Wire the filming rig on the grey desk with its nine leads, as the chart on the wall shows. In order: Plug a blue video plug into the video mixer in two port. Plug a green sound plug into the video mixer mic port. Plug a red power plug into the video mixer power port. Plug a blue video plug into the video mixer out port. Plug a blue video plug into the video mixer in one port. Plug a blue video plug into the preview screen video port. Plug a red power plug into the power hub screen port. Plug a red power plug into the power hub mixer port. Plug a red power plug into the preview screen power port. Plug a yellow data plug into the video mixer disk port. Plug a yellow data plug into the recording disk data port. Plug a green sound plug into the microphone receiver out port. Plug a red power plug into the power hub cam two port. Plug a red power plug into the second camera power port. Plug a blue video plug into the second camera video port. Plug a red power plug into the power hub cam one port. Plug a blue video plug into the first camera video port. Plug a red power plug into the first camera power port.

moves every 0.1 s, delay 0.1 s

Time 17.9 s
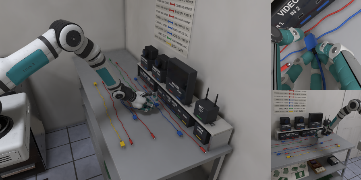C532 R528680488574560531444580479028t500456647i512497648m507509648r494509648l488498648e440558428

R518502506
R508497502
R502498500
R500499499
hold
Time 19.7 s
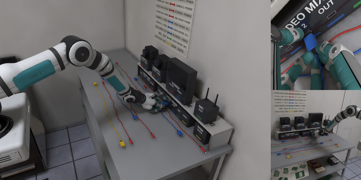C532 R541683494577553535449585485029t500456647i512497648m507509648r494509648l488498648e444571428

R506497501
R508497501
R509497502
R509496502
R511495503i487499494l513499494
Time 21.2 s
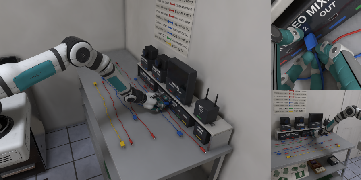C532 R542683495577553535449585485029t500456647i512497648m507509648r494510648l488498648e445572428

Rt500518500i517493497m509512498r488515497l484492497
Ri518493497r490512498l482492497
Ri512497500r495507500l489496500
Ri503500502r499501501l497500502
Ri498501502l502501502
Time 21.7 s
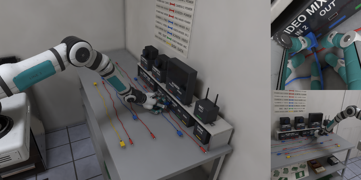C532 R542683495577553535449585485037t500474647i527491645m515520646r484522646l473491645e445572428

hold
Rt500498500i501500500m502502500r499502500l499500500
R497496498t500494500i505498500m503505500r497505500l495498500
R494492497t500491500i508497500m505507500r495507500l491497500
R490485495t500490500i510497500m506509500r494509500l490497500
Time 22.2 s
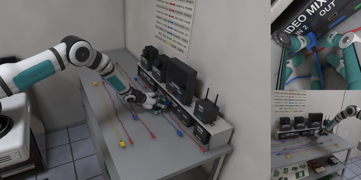C532 R541683494577553535449585485044t500470647i528491647m517524646r483524647l472491647e444571428

R483480492t500489500i511496500m507509500r493509500l489497500
R470481487t500491500i510497500m506508500r494508500l491497500
R458486483i506498500
R452489481
R451489480
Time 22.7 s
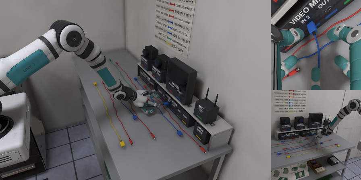C532 R526674488577553535449585485071t500456647i541487647m525535646r474535647l459487647e439557427

R451489481
R452489481
R452489481
R452489480
R451490480
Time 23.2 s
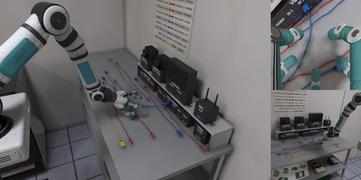C532 R499668477577553535449585485072t500456647i542486647m526536646r474536647l458486647e428541426

R451490481
R452489481
R455490482
R472494488
hold
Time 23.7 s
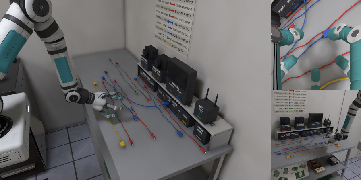C532 R474663466577553535449585484072t500456647i542486647m526536646r474536647l458486647e416531425

hold
hold
hold
hold
B501502500
B503508500
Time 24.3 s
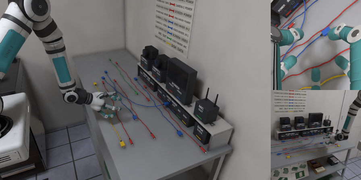C532 R474663466577553535449585485072t500456647i542486647m526536646r474536647l458486647e414530426

B506517500
B510527500
R499499501 B513535499
B516542499
B518548500
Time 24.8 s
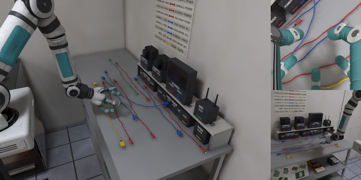C532 R473663480577553535449585485072t500456647i542486647m526536646r474536647l458486647e414530437

B520553500
B521558499
B522561499
B523563499
B524563500
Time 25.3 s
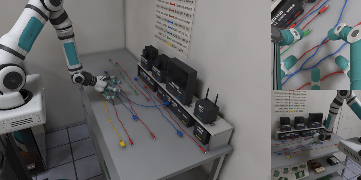C532 R471663513577553535449585485072t500456647i542486647m526536646r474536647l458486647e412530469

B523562500
B522560499
B521557499
B520552500
B517546500
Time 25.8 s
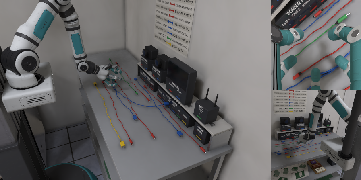C532 R470663548578553534449585485072t500456647i542486647m526536646r474536647l458486647e410530505

B514539499
B512532499
B509523500
B505514500
B502506500
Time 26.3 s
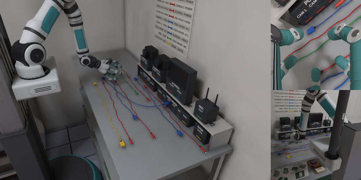C532 R469663567578553534449585485072t500456647i542486647m526536646r474536647l458486647e409530526

hold
hold
hold
hold
hold
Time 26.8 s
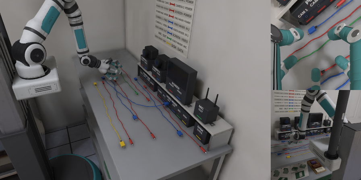C532 R469663568578553534449585485072t500456647i542486647m526536646r474536647l458486647e409530528

hold
hold
R500494496497506499500
R500489493494512498500
R500488491494515500500
R502489489495517501500
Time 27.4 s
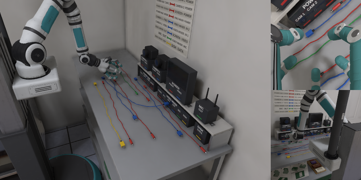C532 R469661566581553525449585486072t500456647i542486647m526536646r474536647l458486647e406529528

R504491487496517502500
R505493486497516504500
R507494487498516505500
R507495487499517506500
R507496486500516506500
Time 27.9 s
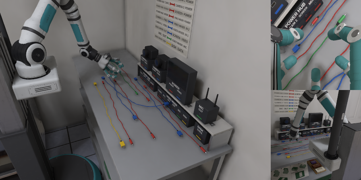C532 R472657559581558496441581497072t500456647i542486647m526536646r474536647l458486647e403526527

R508497486501516506500
R509498487503516507500
R509499487503515507500
R509499487504515507500
R510500488504515508500
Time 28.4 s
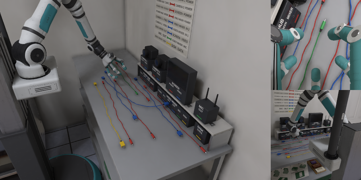C532 R476657552568569475434573518072t500456647i542486647m526536646r474536647l458486647e407526524

R510500489505514508500
R510502489506514508500
R511502489506514508500
R511503489507513507500
R511504490507513507500
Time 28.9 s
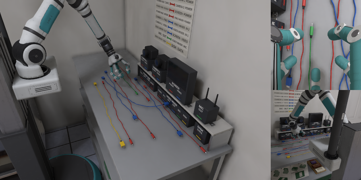C532 R482658546548581466432559543072t500456647i542486647m526536646r474536647l458486647e413526520

R511504491508513508500
R512505492509513508500
R513506492509512507500
R513508493509512507500
R512508494510512507500
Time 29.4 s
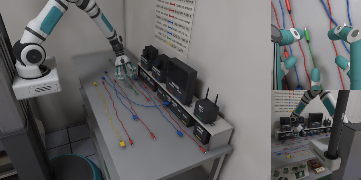C532 R488662542527591469438541567072t500456647i542486647m526536646r474536647l458486647e421528515

R513509496510511507500
R514510497511511506500
R514512498512511506500
R515513500512511506500
R516514502512510505500
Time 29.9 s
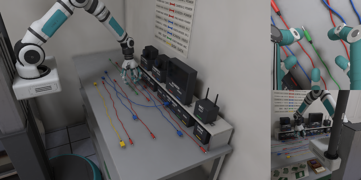C532 R496668542509598484451518585072t500456647i542486647m526536646r474536647l458486647e431534511

R515515504512509504500
R509514502508506502500
R502512500
R499506499501500500500
hold
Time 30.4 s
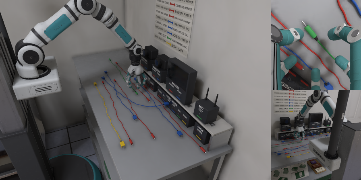C532 R502676544501600499462502592072t500456647i542486647m526536646r474536647l458486647e439541509

hold
hold
Ri492503502m494492501r507491501l508503502
hold
Ri492503502m494491500r507491500l508503502
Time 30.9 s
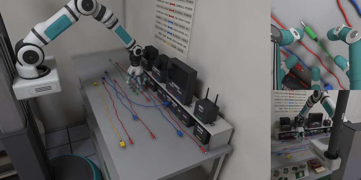C532 R501677544500600499462501592066t500456647i538488648m523532647r477532647l461488648e439541509

Ri492503501m495492499r505493499l508503501
Ri490503500l510503500
Ri489503499l511503499
Ri488504498m499499500l512504498
Ri489503498l511503498
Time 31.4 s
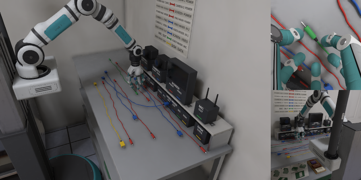C532 R501677544500600499461501592052t500456647i525492649m517523646r483523647l475492649e439541509

hold
Ri496501499l504501499
hold
hold
R499508499
R500516499
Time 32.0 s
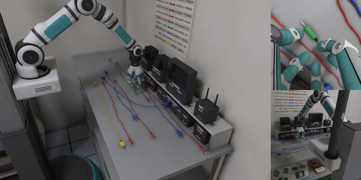C532 R501677544500600499461501592052t500456647i516495647m517523646r483523647l484495647e439541509

R500519498500499500500
R499517498
R499513498
R499509498
R500506498
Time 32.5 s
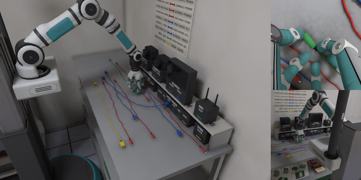C532 R501686544500600499461501592052t500456647i516495647m517523646r483523647l484495647e442547511

R500505498
R500503498
hold
hold
hold
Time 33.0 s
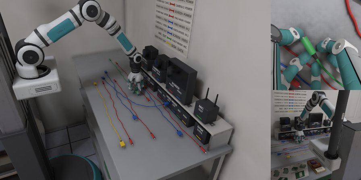C532 R502689543501600499461502592052t500456647i516495647m517523646r483523647l484495647e443549511

Rm495493501r505492500
Rr505493501
Rm495493501r505493501
Rm495493500r505493500
Rm495493500r505493500
Rm494493499r505493499
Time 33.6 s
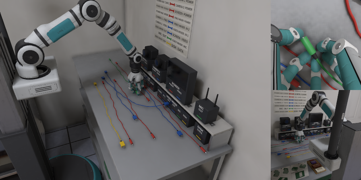C532 R502689543500600499461502592038t500455647i516495647m511514648r490514648l484495647e443549511

Rm494494499r506493499
Rm494493498r505494498
Rm497496499r503497499
hold
Rm498500499
hold
R499500499499500499500
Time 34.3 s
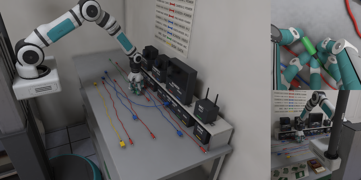C532 R502689543501600499461502592027t500456647i516495647m506507648r493507648l484495647e443549511

R499499500493500497500
R498498502486500495500
R498498503483500494500
R498498502483500493500r501500499
R498499502483500493500
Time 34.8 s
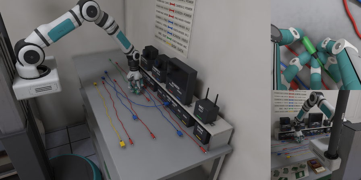C532 R501688544507598481461520590025t500456647i516495647m505507647r495507647l484495647e440551517

R499499502483500493500
R499499502483500493500
R499499502483500493500
R498500502483500493500
R498500502484500494500
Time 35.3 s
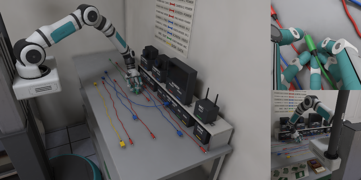C532 R501688545520585452467552578026t500456647i516495647m506507647r494507647l484495647e437559528

R499500501490500496500
R499499499
hold
hold
hold
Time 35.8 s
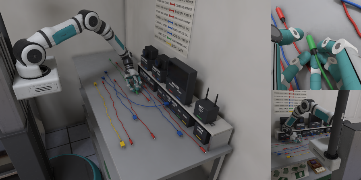C532 R501688545526575440471566570026t500456647i516495647m505507647r494507647l484495647e435566533

hold
hold
hold
hold
Ri490504498l510503498
hold
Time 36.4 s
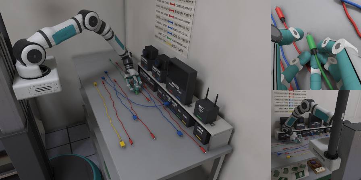C532 R501688545526576440471566570026t500456647i516495647m505507647r494507647l484495647e435566533

Ri490503497l510504497
hold
Rl506503497
Ri490504494l509504495
Ri485507490l514506491
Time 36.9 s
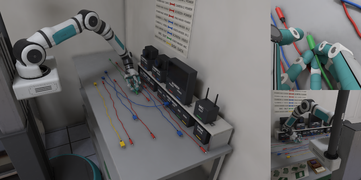C532 R501688545526576440471566570028t500456647i510496647m506509648r494509648l490496647e435566533

Ri484508489l516507489
Ri484507489l516507489
hold
Ri484506489l517506489
hold
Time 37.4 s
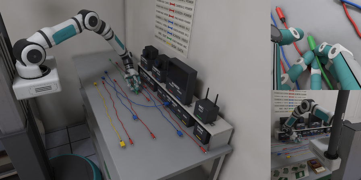C532 R501688545526576440471566570029t500456647i509498646m506510648r494510648l491498647e435566533

hold
R499498499
R499497499499499500500
R499493500499498500500
R499489501500497499500
R498482502500494499500
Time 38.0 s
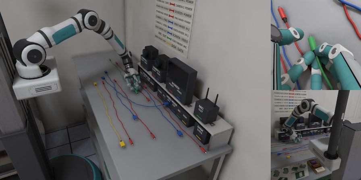C532 R501686545527575439469566568030t500456647i509499646m506511649r494511648l491499646e435565533

R494477503499491500500
R482477499499491500500
R470481495500492500500
R465483492500492500500
R467484492500493500500
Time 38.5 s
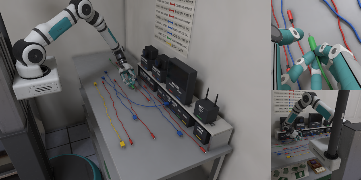C532 R492675545537574444459567562030t500456647i509499646m506511649r494511648l491499646e428551532

R480490495500496500500
R493496498
hold
hold
hold
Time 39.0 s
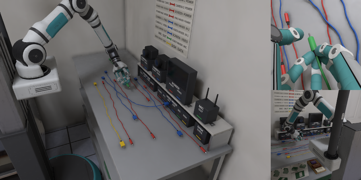C532 R485672544540574446456567560030t500456647i509499646m506511649r494511648l491499646e422543531

R503497488502495505500
R507495477505490510500
R509494470507489512500
R510495468508489511500
R511496466508488509500
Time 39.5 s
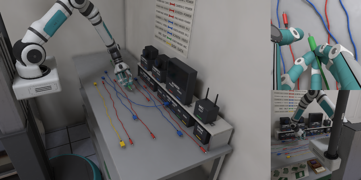C532 R488671534535583457439555557031t500456647i509499646m506511649r493511648l491499646e424536522

R511496464508487508500
R512497461509487507500
R514497458510487505500
R515498455510486503500
R516499454510486500500
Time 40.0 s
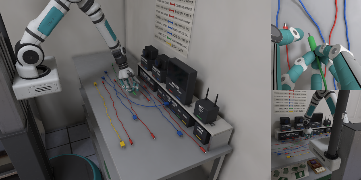C532 R496670514531593480420537547031t500456647i509499646m506511649r493511648l491499646e428527503

R517500454509486497500
R517500456508486496500
R513500464506489495500
R511499473504491495500
R509500479503492496500
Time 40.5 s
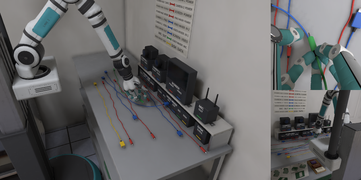C532 R506671493538593502412535531031t500456647i509499646m506511649r493511648l491499646e432524484

R511501478503492494500
R514501472502490491500
R517502467502489489500
R518503468501488487500
R517503472500488487500
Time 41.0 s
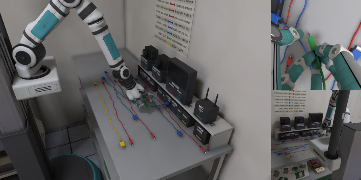C532 R515672479549586515413547517031t500456647i509499646m506511649r493511648l491499646e436527473

R517503476499488487500
R516504479498488487500
R515505482498489486500
R514505485497490486500
R514506487496491486500
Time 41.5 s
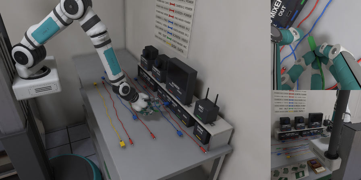C532 R525674468565572526426568497031t500456647i509499646m506511649r493511648l491499646e443535461

R516506489496491486500
R520508491496491486500
R525512494496492487500
R534516499497494490500
R537516504498497493500
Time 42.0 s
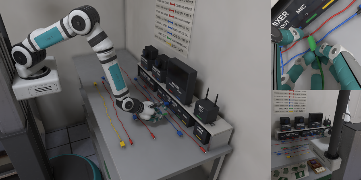C532 R538680464576556533447583481031t500456647i509499646m506511649r493511648l491499646e450549453

R527509506499499497500
R515501505
R506497503
hold
hold
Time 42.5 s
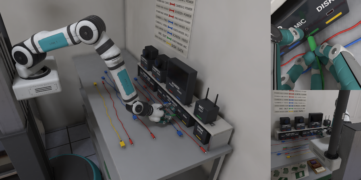C532 R549683467577553534451585479031t500456647i509499646m506511649r493511648l491499646e455558455

hold
hold
R499499501
R499499502
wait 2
R503499501
R506499503
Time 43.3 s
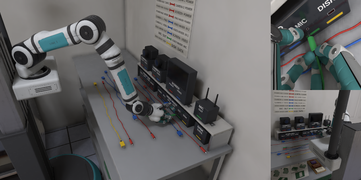C532 R549683467577553534451585479031t500456647i509499646m506511649r493511648l491499646e455558455

R507499503
R505499502
R504499502500499500500
R504498502
R506498503
